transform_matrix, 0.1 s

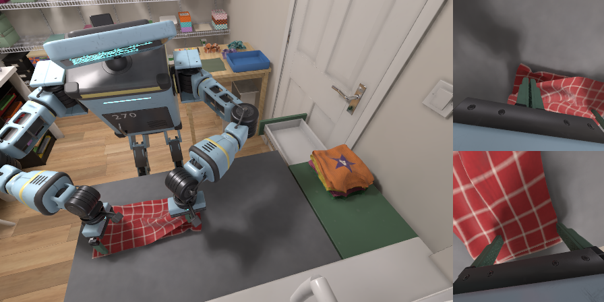R 526 -135 780, 10 0 -99, 99 -13 10, 110. L 566 168 859, 1 -1 -100, 4 -100 1, 2. Base. Camera 917 217 1553, -67 15 -73, 22 98 0
right matrix: 0.125 0.987 0.101 0.526 0.992 -0.125 -0.001 -0.135 0.012 0.100 -0.995 0.780; gripper: 0.110
left matrix: 0.999 0.042 0.008 0.566 0.042 -0.999 -0.006 0.168 0.008 0.006 -1.000 0.859; gripper: 0.002
base: 0.000 0.000 0.000

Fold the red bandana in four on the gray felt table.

right matrix: 0.125 0.986 0.107 0.527 0.992 -0.126 -0.001 -0.136 0.012 0.107 -0.994 0.779
left matrix: 0.999 0.042 0.003 0.551 0.042 -0.999 -0.004 0.165 0.003 0.004 -1.000 0.878
